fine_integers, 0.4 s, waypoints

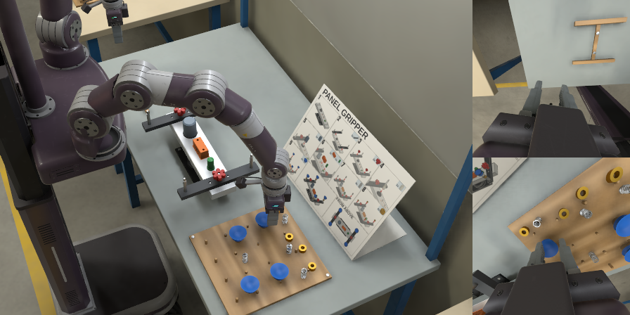R 450 -422 64, 0 0 -100, -34 -94 0, 31. L 260 408 167, 0 0 -100, -21 -98 0, 37. Base. Camera -50 -1319 1448, 27 61 -74, 92 -40 0
44955,-42224,6400,30937,-5407,-60,3121,26034,40833,16683,31235,-3348,-16,3700,0,0,0

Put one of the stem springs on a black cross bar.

44908,-42415,6311,30957,-5405,-66,3121,26016,40624,16790,31269,-3350,-20,3700,-2683,-8107,1743
